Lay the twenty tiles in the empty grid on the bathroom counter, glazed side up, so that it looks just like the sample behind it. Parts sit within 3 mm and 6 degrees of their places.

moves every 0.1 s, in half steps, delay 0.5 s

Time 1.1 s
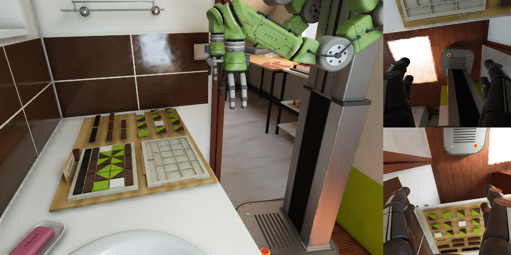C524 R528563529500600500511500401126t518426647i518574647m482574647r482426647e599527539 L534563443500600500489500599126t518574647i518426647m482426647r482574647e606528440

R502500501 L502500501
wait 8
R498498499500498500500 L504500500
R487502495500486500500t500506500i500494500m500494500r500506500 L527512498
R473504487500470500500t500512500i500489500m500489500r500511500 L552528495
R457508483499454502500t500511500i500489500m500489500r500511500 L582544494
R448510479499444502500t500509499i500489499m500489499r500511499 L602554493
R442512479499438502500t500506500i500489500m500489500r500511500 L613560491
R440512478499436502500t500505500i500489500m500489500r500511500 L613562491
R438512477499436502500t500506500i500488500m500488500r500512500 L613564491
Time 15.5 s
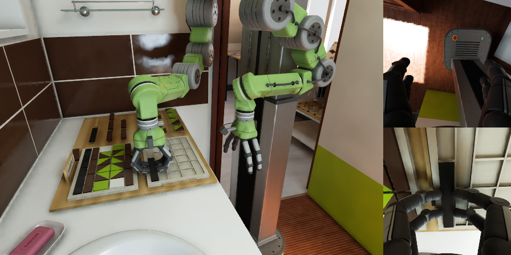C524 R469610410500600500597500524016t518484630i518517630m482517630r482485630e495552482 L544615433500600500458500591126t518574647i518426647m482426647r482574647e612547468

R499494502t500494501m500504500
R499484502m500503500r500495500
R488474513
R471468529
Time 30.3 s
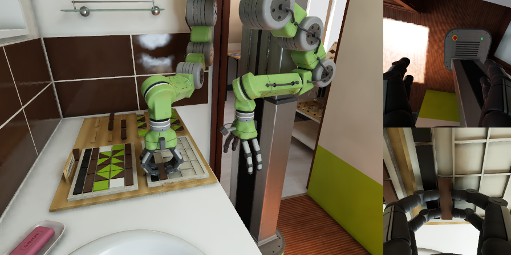C524 R477610407498600499597502524017t518482630i518514629m482515630r482482631e499552482 L543615433500600500458500591126t518574647i518426647m482426647r482574647e612547468

Ri500495497m500494497
hold
Rr500509495
hold
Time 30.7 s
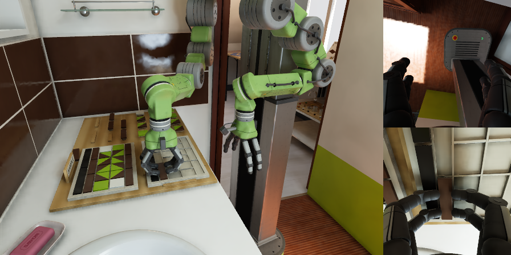C524 R477610407498600499597502524017t518482630i518514630m482515630r482483631e499552482 L544615433500600500458500591126t518574647i518426647m482426647r482574647e612547468

Rt500501499i500497499m500497499r500505498
Rt500500501i500499500m500499500r500500501
Rt500499500i500501500m500501500r500499500
Rt500498500i500502500m500502500r500498500
Rt500497500i500503500m500503500r500497500
Rt500495500i500508500m500508500r500494500
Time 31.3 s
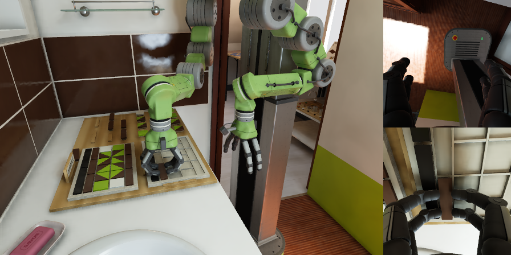C524 R477610407498600499597502524017t518482630i518514630m482515631r482483631e499552482 L543615433500600500458500591126t518574647i518426647m482426647r482574647e612547468

R499494502
R499484502t500498501r500497500
R488476508
R469468518500498500500
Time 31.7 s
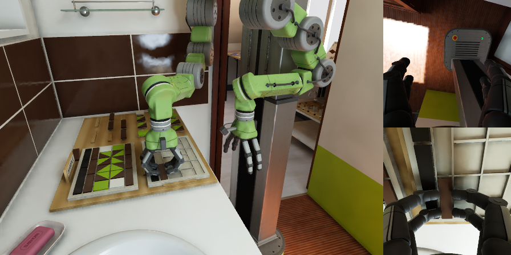C524 R478610407498600499597502524019t518481630i518515630m482516631r482482631e499552482 L544615433500600500458500591126t518574647i518426647m482426647r482574647e612547468

R441468530
R416476544501496498500
R400486550503494499500
R395494553503494499500
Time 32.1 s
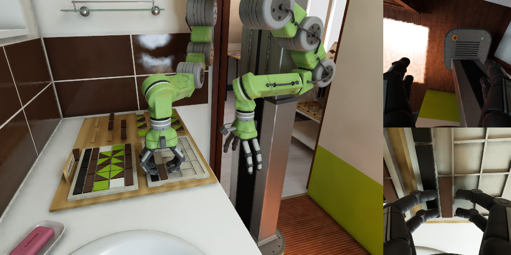C524 R477608407498600499597503524030t518476630i518522630m482523631r482477631e499551482 L544615433500600500458500591126t518574647i518426647m482426647r482574647e612547468

R395498553500494500500
R397500553500496500500
R397500552502496501500
R396498551502494501500
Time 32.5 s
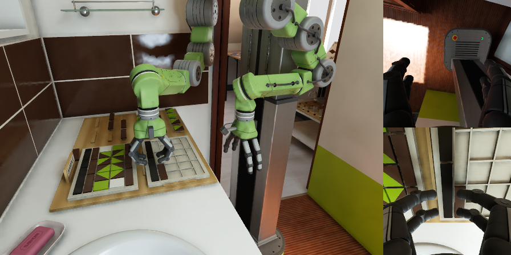C524 R464603414498600499597502526030t518477631i518523630m482523631r482477631e493549485 L544615433500600500458500591126t518574647i518426647m482426647r482574647e612547468

R397498552
R397498552499496502500
R397498552499494502500
R397498552500494500500
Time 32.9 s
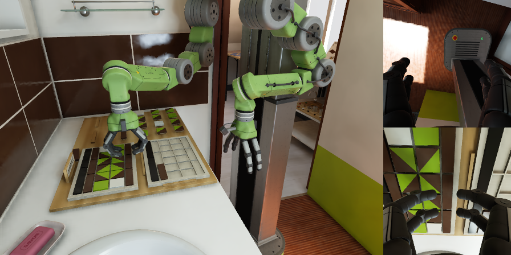C524 R442602425500600499596501530030t518477631i518523630m482523631r482477631e484548489 L543615433500600500458500591126t518574647i518426647m482426647r482574647e612547468

R397502552500494500500
R397510552
R410524546501496503500
R432542535501496503500
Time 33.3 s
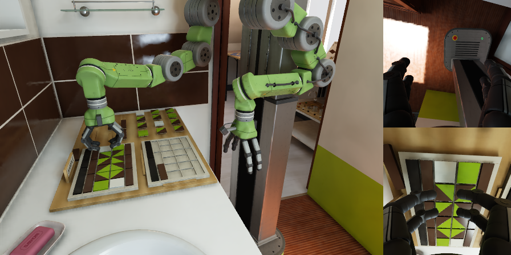C524 R420602435500600499594501533030t518477631i518523630m482523631r482477631e473544490 L543615433500600500458500591126t518574647i518426647m482426647r482574647e612547468

R460540520
R484520509
hold
hold
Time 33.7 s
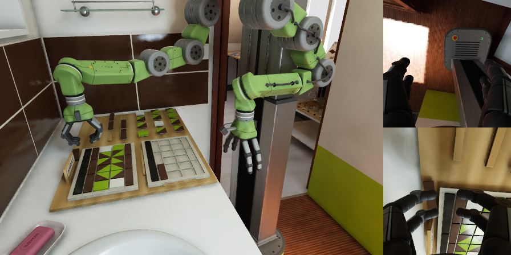C524 R398604446501600500593500537030t518477631i518523630m482523631r482477631e459539491 L543615433500600500458500591126t518574647i518426647m482426647r482574647e612547468

hold
R502500501
R502502501t500504500i500497501m500497500r500503500
R503508499t500506500i500492501m500491500r500509500
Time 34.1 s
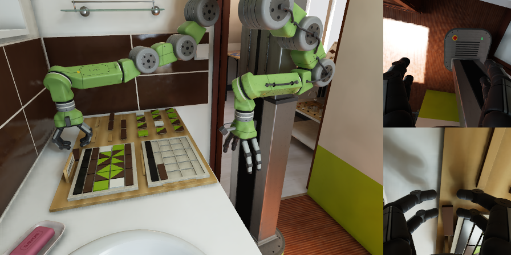C524 R390610450500600500592500538030t518477631i518523630m482523631r482477631e455538491 L543615433500600500458500591126t518574647i518426647m482426647r482574647e612547468

R503514499498498499500i500490500m500489500r500511500
R501510498t500504500i500494500m500495500r500506500
R500502500500500500500i500495500r500500499
R502502501t500502500i500498500m500499499
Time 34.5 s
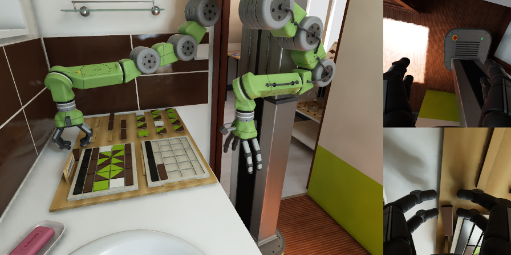C524 R391610450500600500592500538030t518477631i518523630m482523631r482477631e455538491 L543615433500600500458500591126t518574647i518426647m482426647r482574647e612547468

Rt500503499
R502500501t500499499i500499499r500501499
Rt500501499i500496498m500496499r500504499
Rt500501499i500494497m500494498r500506498
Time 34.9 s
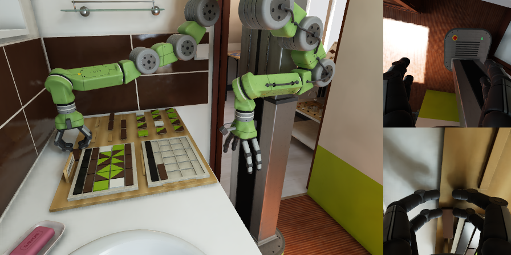C524 R391612450500600499592500539015t518483631i518514631m482517631r482484631e455538491 L543615433500600500458500591126t518574647i518426647m482426647r482574647e612547468

hold
R502496501
R501494503
R501496509500502500500
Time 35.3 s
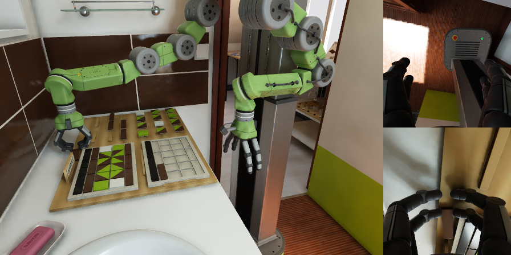C524 R391612450500600500592500539012t518484630i518513631m482517630r482483630e455538491 L543615433500600500458500591126t518574647i518426647m482426647r482574647e612547468

R499496519500504500500t500501499i500499499m500493497r500507497
R496496531500506500500t500502499i500498499m500492496
R495496539500508500500r500508496
R496498543500510500500
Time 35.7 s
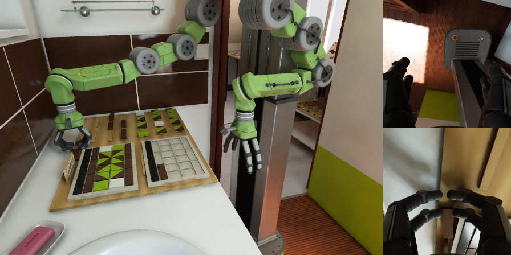C524 R391612450500600500592500539005t518486629i518507628m482516631r482484630e455538491 L543615433500600500458500591126t518574647i518426647m482426647r482574647e612547468

R495500545500512500500
R496500543500510500500
R495500539500510500500
R496500531
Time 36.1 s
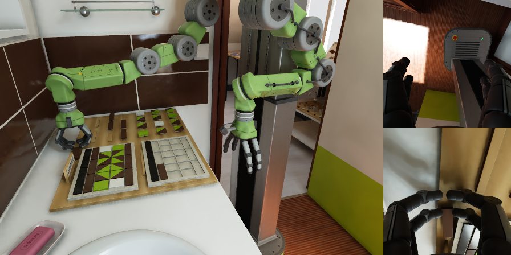C524 R390612453500600500593500536004t518487629i518506628m482516631r482484631e455539493 L543615433500600500458500591126t518574647i518426647m482426647r482574647e612547468

R497500523500506500500
hold
hold
R502498501
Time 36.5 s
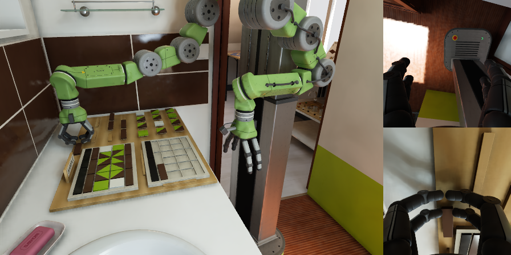C524 R389612462500600500596500529001t518488628i518505627m482516631r482484631e457542498 L543615433500600500458500591126t518574647i518426647m482426647r482574647e612547468

hold
hold
hold
Re501492498 Le500502500
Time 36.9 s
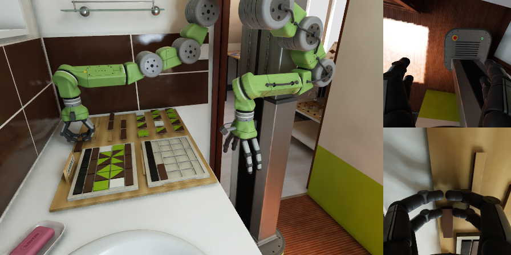C524 R388612467500600500597500525001t518488628i518505627m482516631r482484631e457544501 L543615433500600500458500591126t518574647i518426647m482426647r482574647e612547468

R503498499
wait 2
R502498501
hold
Rt500499500i500502500m500494497r500506497
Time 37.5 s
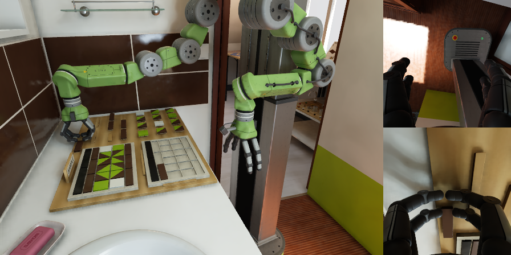C524 R388612467500600500597500525001t518488628i518505627m482516631r482484631e457543501 L543615433500600500458500591126t518574647i518426647m482426647r482574647e612547468

Rt500495501i500508502m500499498r500501498
Rt500491502i500515503m500505500r500495500
Rt500490502i500516503m500507500r500493500
Rm500507501r500493501
hold
R502494501
R502488501
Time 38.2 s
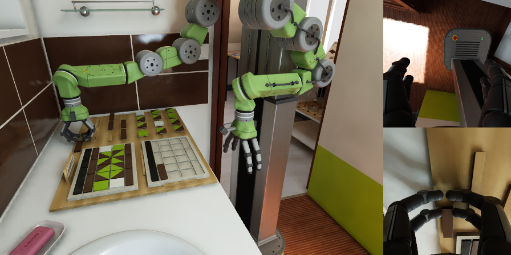C524 R388612467500600500597500525008t518485629i518509628m482516630r482484630e457543501 L543615433500600500458500591126t518574647i518426647m482426647r482574647e612548468

R505486487
R514492460
R519498441
R519500436
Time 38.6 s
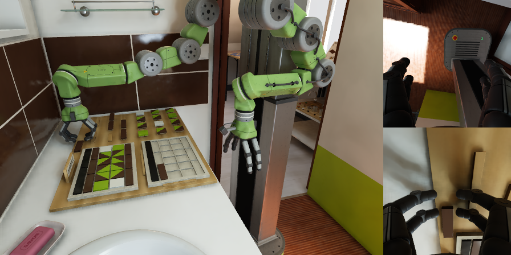C524 R388612467500600500597500525030t518476631i518523631m482523631r482477631e457542501 L543615433500600500458500591126t518574647i518426647m482426647r482574647e612548468

R516502450
hold
R504500495
hold
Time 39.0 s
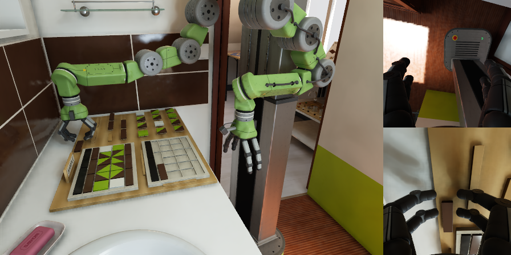C524 R390610461500600500597500525031t518476631i518523631m482523631r482477631e457541497 L543615433500600500458500591126t518574647i518426647m482426647r482574647e612548468

hold
R501504503500502500500t500507500i500494500m500494500r500506500
R499510502t500511500i500489500m500489500r500511500
R499508502t500503499i500497499m500497499r500503499
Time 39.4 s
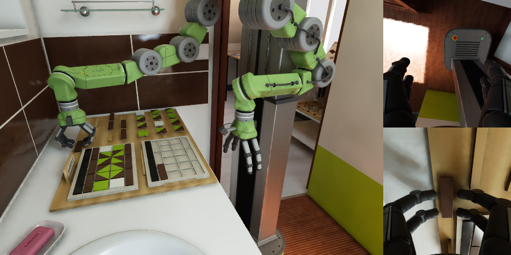C524 R392611453500600500597500525031t518476631i518523631m482523631r482477631e457540494 L543615433500600500458500591126t518574647i518426647m482426647r482574647e612548468

Rt500499500i500499500m500499500r500501500
Ri500498499m500498499r500501499
Rt500501499i500494498m500494498r500506498
Rt500503498i500492497m500492497r500508497
